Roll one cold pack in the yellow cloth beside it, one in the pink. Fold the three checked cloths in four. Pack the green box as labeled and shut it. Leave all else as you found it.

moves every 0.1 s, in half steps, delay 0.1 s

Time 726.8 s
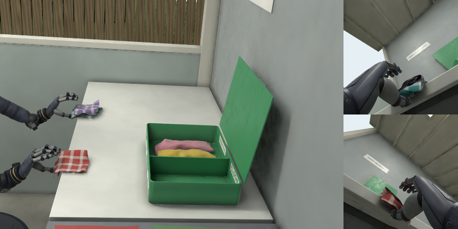C523 R403701601600504509504400501065t515507624i521586626m504586625r487587621l473589609e332667547 L395698722599509509491600499075t515498624i521408625m504408625r487407621l472407607e283674705

R490482499 L493488499e483494511
R490482499500500503500 L493488499e484494510
R492484500499500504500 L494488500500500503500
R494484500500500506500 L496488501
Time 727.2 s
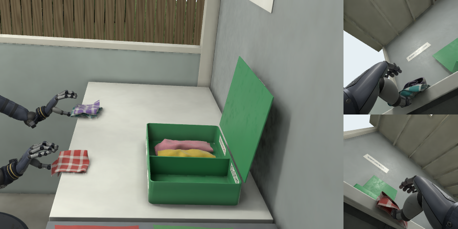C523 R401698601599506509506400501065t515507624i521586626m504586625r487587621l473589609e330665543 L393695722599509509491600499075t515498624i521408625m504408625r487407621l472407607e280673707

R497484500500500506500 L497490500
R501484501499500507500 L501488499
R508486500500500508500 L506488500500500503500
R514486500500500508500 L510490501
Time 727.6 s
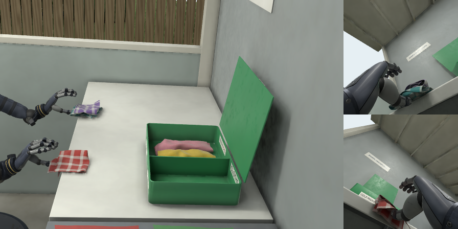C523 R401694601599512509511401501065t515507624i521586626m504586625r487587621l473589609e329663539 L393693722599511509489599499075t515498624i521408625m504408625r487407621l472407607e278672708

R518486501499500510500 L513492501500500503500
R521488501499500510500 L516492501500500503500
R521492501500500511500 L516492501499500504500
R521494501499500510500 L516494501
